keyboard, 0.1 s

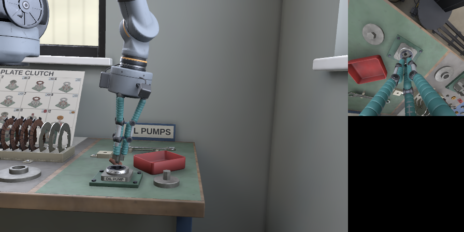R -128 189 788, -14 99 1, -30 -4 -95, 9. Base. Camera 1129, 0 13 99, 100 -4 0

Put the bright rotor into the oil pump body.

> f5 s1 x9
